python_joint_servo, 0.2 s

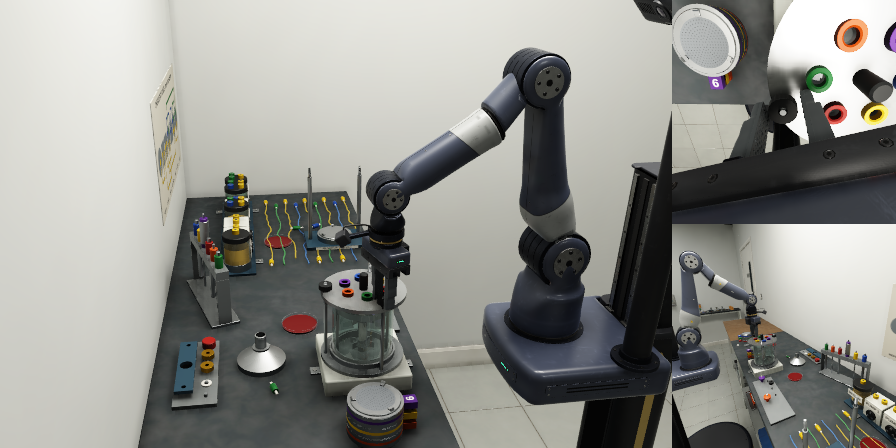R joints -4 19 103 0 58 167, 419 26 1068, 0 0 -100, 30 -95 0, 35. Torso joints 582. Base. Camera 673 1135 1713, -13 -91 -39, -99 14 0
arm.servo_j([-0.072, 0.324, 1.794, -0.004, 1.020, 2.908])
arm.gripper.move(0.035)
torso.move(0.582)
base.move(0.000, 0.000, 0.000)

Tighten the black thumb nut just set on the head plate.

arm.servo_j([-0.073, 0.323, 1.796, -0.006, 1.020, 2.886])
arm.gripper.move(0.041)
